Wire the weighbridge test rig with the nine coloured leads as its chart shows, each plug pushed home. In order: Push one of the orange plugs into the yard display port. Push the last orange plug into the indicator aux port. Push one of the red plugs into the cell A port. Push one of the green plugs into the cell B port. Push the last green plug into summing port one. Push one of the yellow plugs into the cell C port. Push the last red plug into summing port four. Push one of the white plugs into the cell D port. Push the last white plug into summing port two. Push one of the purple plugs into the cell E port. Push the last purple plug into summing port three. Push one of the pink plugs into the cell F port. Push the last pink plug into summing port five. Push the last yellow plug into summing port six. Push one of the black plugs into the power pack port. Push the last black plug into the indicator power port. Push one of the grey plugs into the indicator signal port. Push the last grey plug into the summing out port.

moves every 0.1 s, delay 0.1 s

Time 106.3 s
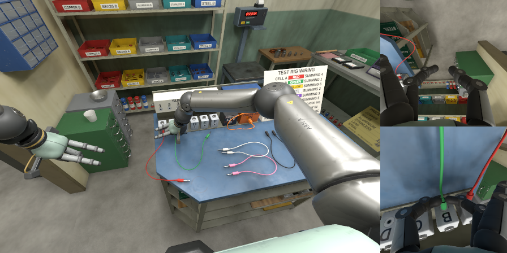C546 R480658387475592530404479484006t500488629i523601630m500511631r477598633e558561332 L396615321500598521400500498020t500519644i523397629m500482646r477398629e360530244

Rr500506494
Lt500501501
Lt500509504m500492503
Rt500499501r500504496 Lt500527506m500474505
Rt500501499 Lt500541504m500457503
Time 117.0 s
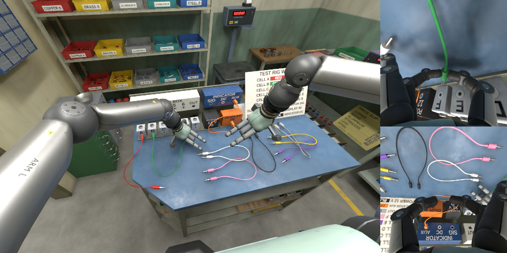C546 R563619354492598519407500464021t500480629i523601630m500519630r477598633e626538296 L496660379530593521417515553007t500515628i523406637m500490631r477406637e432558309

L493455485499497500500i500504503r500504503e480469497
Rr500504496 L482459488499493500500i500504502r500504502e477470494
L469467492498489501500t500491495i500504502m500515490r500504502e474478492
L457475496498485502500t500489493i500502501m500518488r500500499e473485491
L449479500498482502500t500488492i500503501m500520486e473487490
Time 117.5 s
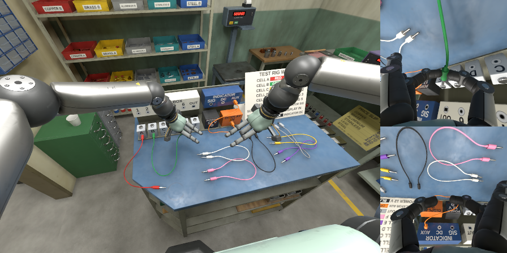C546 R563619354492598519407500464021t500480629i523601630m500519630r477599633e626538296 L489639373527593523411515544007t500515628i523415642m500490631r477416643e419542307

L443484501498480502500i500504502m500519487r500493496e471490488
Rr500504496 L441485502499479502500t500491494m500515490r500495497e470492486
L441485502500479501500t500494496i500505502m500511493e472493486
L443485502500479501500i500503501r500498498e474493485
L445488504501480501500e479495487
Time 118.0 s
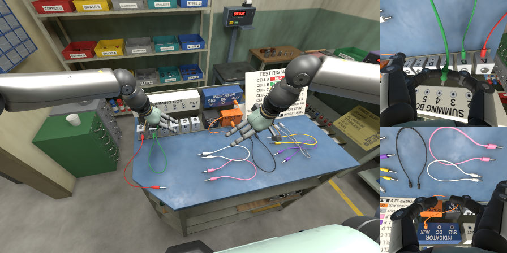C546 R564619354492598520407500464021t500480629i523601630m500519630r477598633e626538296 L459630374515594530401513508007t500515628i523420644m500490631r477413642e402536299

Rr500504496 L452493506501483501500t500493496i500501500r500501500
L464501510501488501500m500511494r500504502
L477508513501493500500r500506503
L488512514
Rr500504496 L494512512r500505502
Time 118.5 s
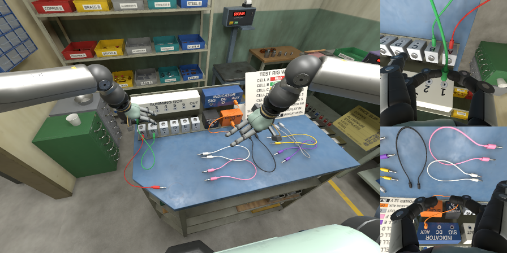C546 R564619354492598520407500464021t500480629i523601630m500519630r477598633e626538296 L437628380506594534403513481007t500515628i523423645m500490631r477416642e394536295

L498508506
Rr500506494 Lr500503501
hold
hold
Rr500504496
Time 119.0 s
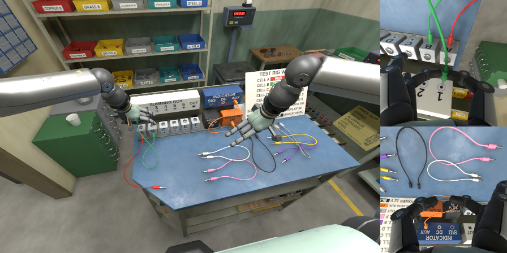C546 R564619354492598520407500464021t500480629i523601630m500519630r477599633e626538296 L435632383505594534403513481007t500515628i523423645m500490631r477422645e396539296

hold
hold
L500499499
hold
Rr500504496
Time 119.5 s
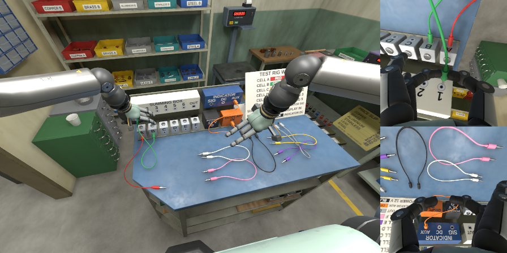C546 R564619354492598520407500464021t500480629i523601630m500519630r477598633e626538296 L435632383505594534403513481007t500515628i523423645m500490631r477422645e396539296

hold
hold
hold
Rr500504496 L499499505498499500500
L499499510496499500500
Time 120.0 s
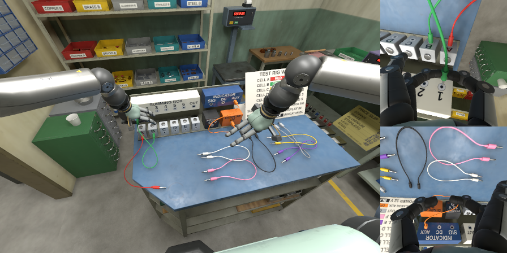C546 R564619354492598520407500464021t500480629i523601630m500519630r477598633e626538296 L435632383505594534403513481007t500515628i523423645m500490631r477422645e396539296

L500499510496500500500
L500499508t500493495m500510495
Rr500504496 L498499507
L497499507
L497499509500501499500
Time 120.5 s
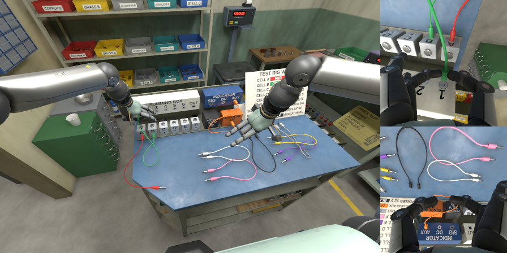C546 R564619354492598519407500464021t500480629i523601630m500519630r477598633e626538296 L435632389505595530403511479007t500515628i523423645m500490631r477422645e403540300

L497499508500502500500
Rr500504496 Lt500492495m500511494
Lt500490494m500514492
Lt500488492m500517490
Lt500487491m500519488
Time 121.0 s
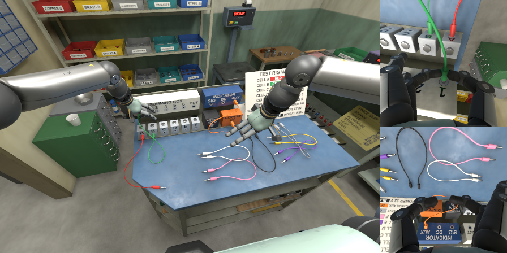C546 R564619354492598520407500464021t500480629i523601630m500519630r477598634e626538296 L434632392505595529402511481007t500515628i523423645m500490631r477422645e406541302

Rr500504496 Lt500485490m500521486
Lt500484489m500523484
Lt500488492m500518489
Lt500496498m500507497
Rr500504497 Lt500501500m500501500
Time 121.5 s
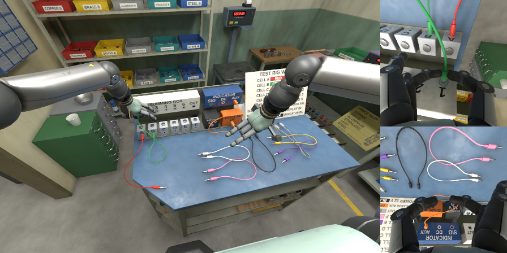C546 R564619354492598520407500464021t500480629i523601630m500519630r477597634e626538296 L434632392505595529402511481007t500515628i523423645m500490631r477422645e406541302

Lm500499500
Lt500501500
Rr500504496 L499499499t500501500m500499500
Lt500503500i500498499m500497500r500498499
Rr500504497 Lt500505499m500495499
Rr500502498 Lm500496499
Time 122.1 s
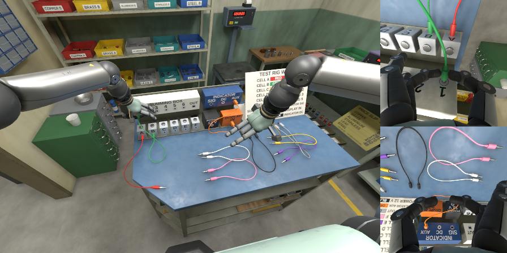C546 R564619354492598520407500464021t500480629i523601630m500519630r477599632e626538296 L434632392505595530402511481013t500518628i523422645m500488631r477422645e406541302

Rr500504497 Lt500502500m500498500r500498499
L500499497t500499500r500498499
Rr500501499 L501499489503499501500t500497500r500498499
L502498481506498503500i500498499r500497499
Rr500501499 L501497485505499502500t500498501i500488494m500499500r500490494
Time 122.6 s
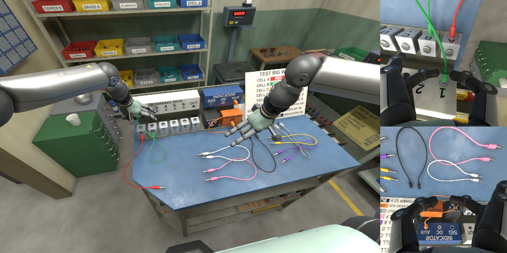C546 R564619354492598519407500464021t500480629i523601630m500519630r477601630e626538296 L434632389504595532402510481017t500519627i523421644m500485631r477420643e404540301

L500498493i500484491r500487492
L500500498r500487492
Lt500500501i500488491r500491494
Li500491493r500493495
Lr500493495
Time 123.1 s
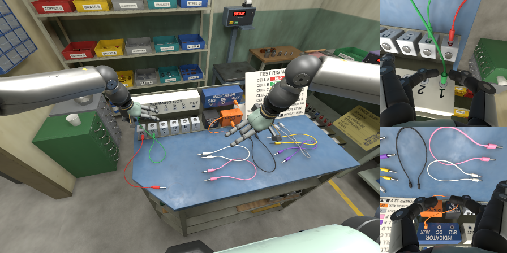C546 R564619354492598519407500464021t500480629i523601630m500519630r477601631e626538296 L435631387502594535402510480017t500518628i523403634m500484631r477404634e399539298

Lt500498500i500496497m500502499r500494495
Lt500495500m500505499
Li500499499m500505500
Lt500501500m500501500
Lt500496498i500501501m500507497r500498498
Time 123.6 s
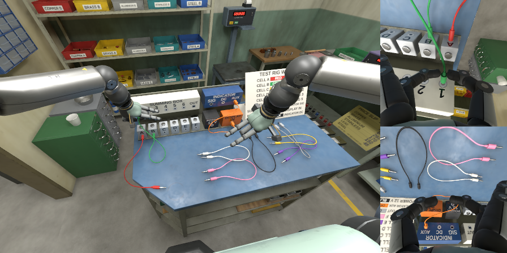C546 R564619354492598520407500465021t500480629i523601630m500519630r477601631e626538296 L435631387502594535402510480009t500515629i523398629m500488631r477401633e399539299

Lt500500501i500499500m500501500r500496496
Lt500499500m500502500
Lt500495497i500502502m500508496r500498498
Lt500499500i500500499m500499501
L499500502i500499499
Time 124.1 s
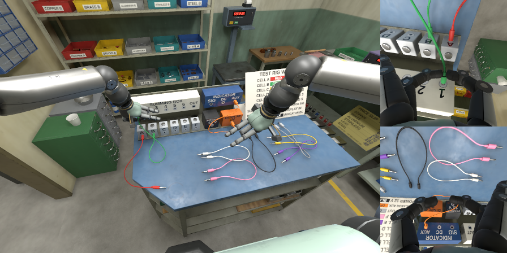C546 R564619354492598520407500464021t500480629i523601630m500519630r477601631e626538296 L435631387503594535402510480001t500512628i523399630m500494628r477403634e399539299

L499501505501499499500i500498498r500497498
L499501507i500496497m500497501
L498500509i500497497r500496497
L497499512t500501502i500498498r500495496
L497499515
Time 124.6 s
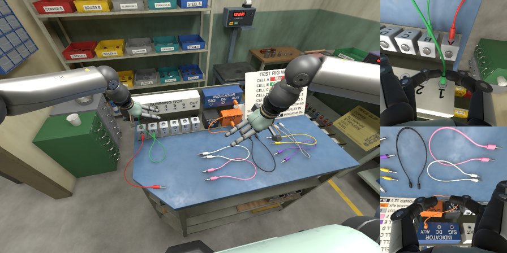C546 R564619354492598520407500464021t500480629i523601630m500519630r477601631e626538297 L435632390503594535403511480006t500512627i523398629m500489631r477400632e401541301

L497499516t500501503
L497500512t500501503
L498498509
L499498508t500502505e507498503
L499498504
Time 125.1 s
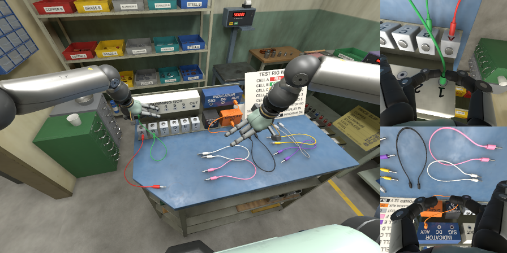C546 R564619355492598520407500464021t500480629i523601630m500519630r477601631e626538298 L434632393503594535403511480005t500512627i523397629m500489631r477397629e403542303

L500498501t500503505
L500499500
Lt500503504
hold
hold
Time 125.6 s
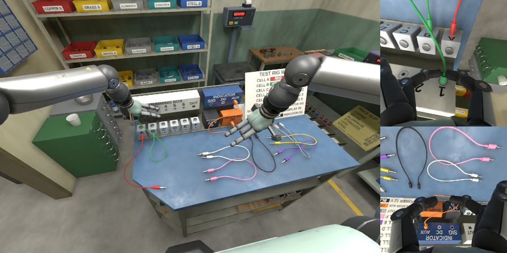C546 R564619354492598520407500464021t500480629i523601630m500519630r477601631e626538297 L434632391503593536403511480006t500512629i523397629m500489631r477397629e402540301

R499500501498491500500 L500497499t500505503m500498500
R498502504497480499500 L501494496t500509503m500495500
R498503506496473499500 L501487491t500512502m500493500
R498503505495470500500 L501479483t500506499
R497502505496467501500 L499474472500501501500t500501497
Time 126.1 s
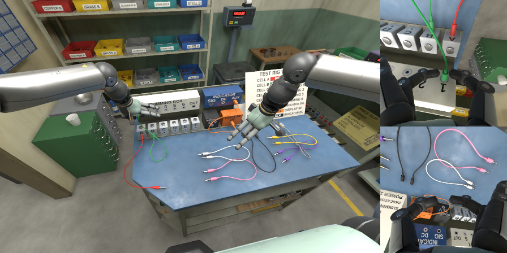C546 R563621356488599511422498438021t500480629i523601630m500519630r477601631e625538298 L435628388503593536403511480020t500521632i523397629m500484631r477397629e401538299

R497502505497465502500e486494514 L496474463499501501500
R497503506497465503500 L487480457498502501500
R498503507497465505500 L477489454497504501500e470487473
R497504508497465506500 L470497453496504502500
R497504508498465507500 L466500452496504502500
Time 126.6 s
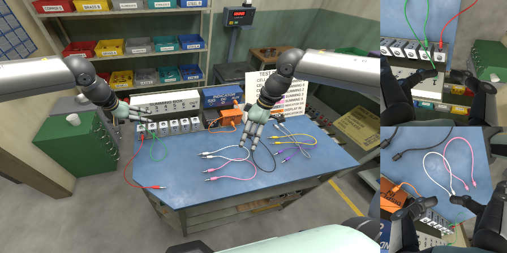C546 R562623360480598494477489403021t500480629i523601630m500519630r477601631e619536304 L428618368502594533402508484021t500521629i523397629m500482631r477397629e386530287

R497504506499467508500 L465501452496505502500
R498503505500469509500 L465500452496505502500
R499503505500473508500 L465500451496505502500
R499503504500479507500 L466501452496505502500e477503462
R499501502501488504500 L467501454496504502500
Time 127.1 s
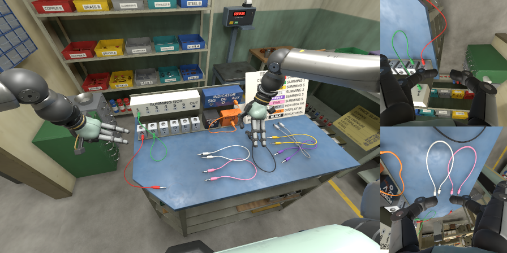C546 R561625363474594478534488407021t500480629i523601630m500519630r477601631e610535313 L410619342501596527400504492021t500521629i523397629m500482631r477397629e369530266

R500500500501496501500 L469500457496504502500
L473500461496504502500
R500499498500500500500 L479500468497503502500
R500499499 L488500482
hold
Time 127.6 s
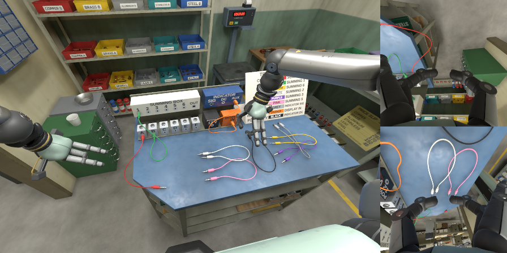C546 R561625364473593477541489410021t500480629i523601630m500519630r477601631e608535315 L396619322500598522400500499021t500521629i523397629m500482631r477397629e359535245

hold
hold
hold
L500499498
R501499498
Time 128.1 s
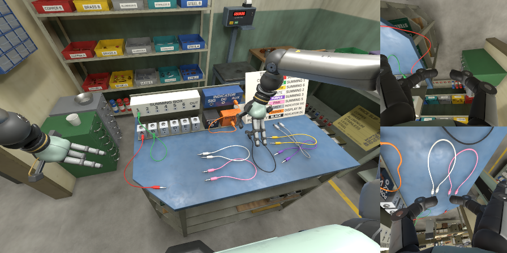C546 R561625364473593477541489410021t500480629i523601630m500519630r477601631e608535314 L395619321500598521400500499021t500521629i523397629m500482631r477397629e359535244

R501499498
hold
hold
B500499499
B501490491
B502475478
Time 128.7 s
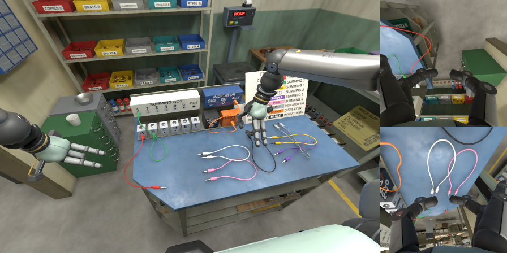C546 R561625364473594477541489410021t500480629i523601630m500519630r477601631e608535314 L395619321500598521400500499021t500521629i523397629m500482631r477397629e359535244

B503461465
B504454459
B504455460
B503466470
B501482483
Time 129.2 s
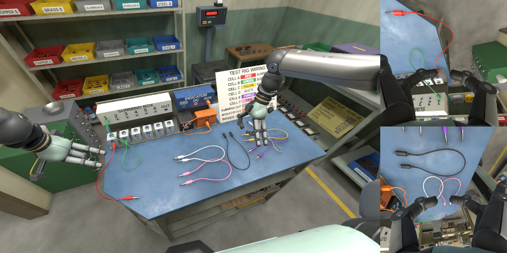C546 R562626364473593476541489410021t500480629i523601630m500519630r477601631e607535313 L395619321499598521400499499021t500521629i523397629m500482631r477397629e357535244

B501490490
B505483484
B509468472
B512457463
B512454460
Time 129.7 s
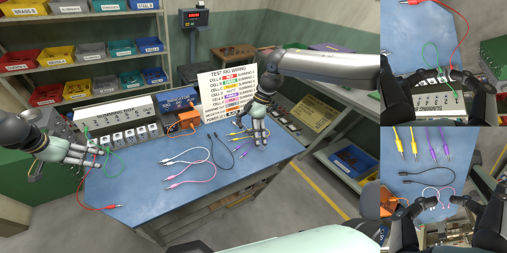C546 R563624365475594477541489410021t500480629i523601630m500519630r477601631e613535317 L397621322501598522400502499021t500521629i523397629m500482631r477397629e364535247

B511460465
B507474478
hold
hold
hold
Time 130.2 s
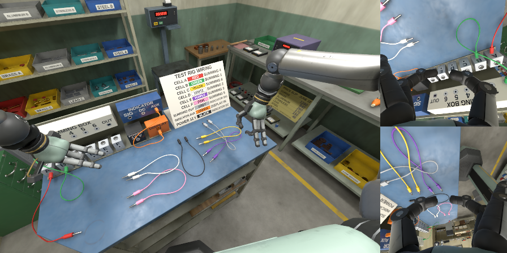C547 R559626363472593477541490410021t500480629i523601630m500519630r477601631e604535312 L393619320499598521400499499021t500521629i523397629m500482631r477397629e354535241

hold
hold
hold
hold
hold
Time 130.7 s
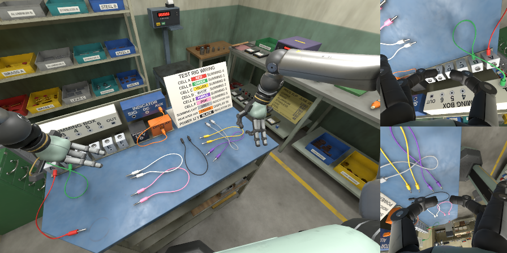C546 R561626364473593477541489410021t500480629i523601630m500519630r477601631e607535314 L395619321500598521400500499021t500521629i523397629m500482631r477397629e358535244

hold
hold
R486507506t500498500m500502500
R471515512
R459520516m500501500
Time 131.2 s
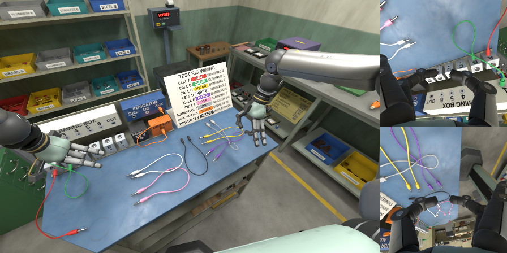C546 R559626365473594477541489409022t500480629i523601630m500519631r477601631e606536316 L395619322500598521400500499021t500521629i523397629m500482631r477397629e359535244

R454522518
R452525518
R456528516
R466531511
R479532506
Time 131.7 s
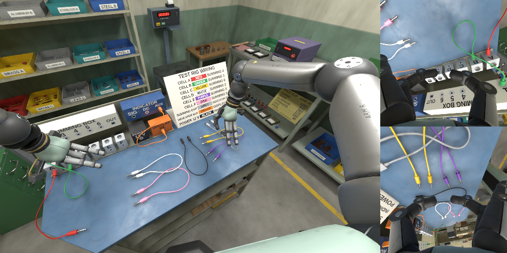C546 R535640375474593476541489410025t500478629i523601630m500520631r477601631e585544328 L395619321500598521400500499021t500521629i523397629m500482631r477397629e359535244

R489531502
R495527500
R498516498
hold
hold
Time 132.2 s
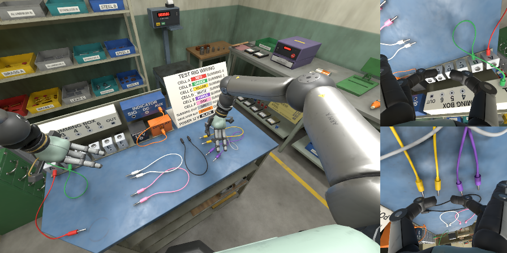C546 R528655377474594477541489410025t500478629i523601630m500520631r477601631e576553330 L395619321500598521400500499021t500521629i523397629m500482631r477397629e359535244

hold
hold
hold
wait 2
R502500500
hold
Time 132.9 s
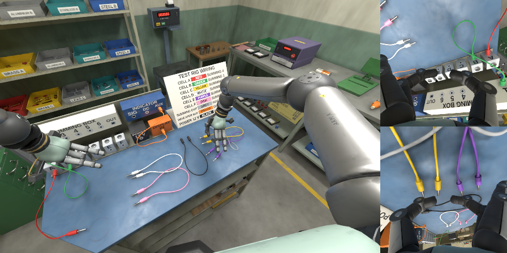C546 R528655377474594477541489410025t500478629i523601630m500520631r477601631e577553330 L395619321500598521400500499021t500521629i523397629m500482631r477397629e359535244

hold
hold
R499499511498503500500
R498500523497506499500
R496501527497507499500
R496500525497506499500e444519501
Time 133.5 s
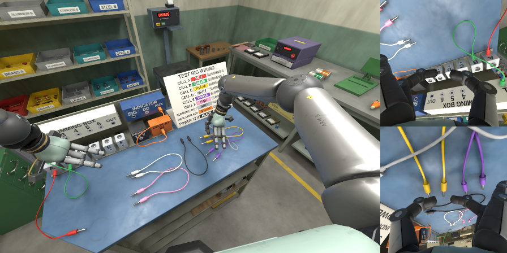C546 R528655382473593476537487408025t500478629i523601630m500520631r477601631e568556332 L395619321500598521400500499021t500521629i523397629m500482631r477397629e358535244

R497498515499504499500e462515499
hold
hold
hold
hold
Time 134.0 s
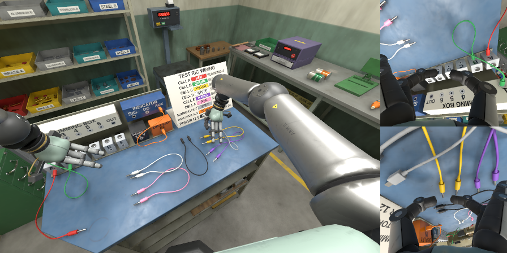C546 R527655390472593475531484406025t500478629i523601630m500520631r477601631e554561332 L395619321500598521400500499021t500521629i523397629m500482631r477397629e359535244

hold
hold
hold
hold
hold
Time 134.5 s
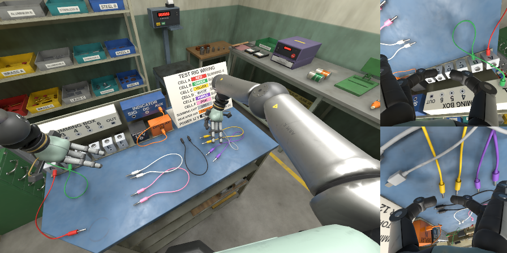C546 R527655390473593475531484406025t500478629i523601630m500520631r477601631e554561332 L395619321500598521400500499021t500521629i523397629m500482631r477397629e359535244

hold
R501498497
hold
hold
hold
R499511495
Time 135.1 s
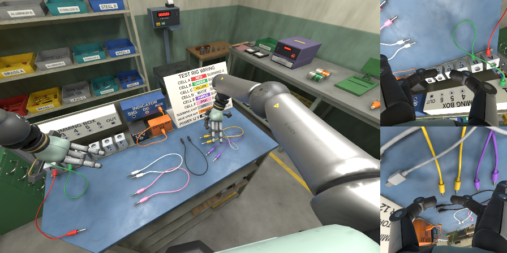C546 R527654389472593475531484406025t500478629i523601630m500520631r477601631e554560332 L395619321500598521400500499021t500521629i523397629m500482631r477397629e359535244

R496521494
R496522495500501500500
R498518496
R499514497
R500510497
